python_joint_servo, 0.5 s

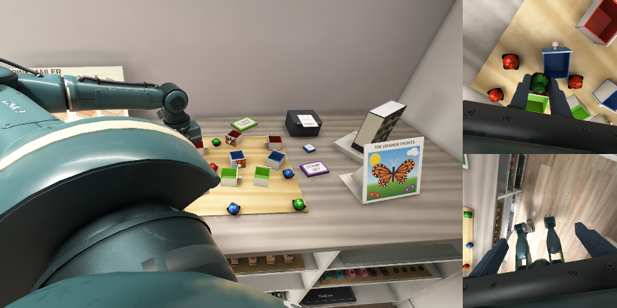R joints 127 31 -97 98 -57 98 -113, 403 -106 351, 0 0 -100, 0 -100 0, 110. L joints 74 119 -91 118 90 -73 85, 211 536 85, 1 0 -100, 100 -6 1, 29. Torso joints 369. Base. Head 57 40. Camera 76 71 506, 42 64 -65, 84 -55 0
right.servo_j([2.209, 0.542, -1.688, 1.706, -1.002, 1.711, -1.967])
right.gripper.move(0.110)
left.servo_j([1.285, 2.076, -1.583, 2.058, 1.567, -1.268, 1.491])
left.gripper.move(0.029)
torso.move(0.369)
base.move(0.000, 0.000, 0.000)
head.move(0.988, 0.705)

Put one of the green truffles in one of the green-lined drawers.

left.servo_j([1.294, 2.050, -1.591, 2.267, 1.497, -1.278, 1.735])
left.gripper.move(0.027)
head.move(0.987, 0.705)
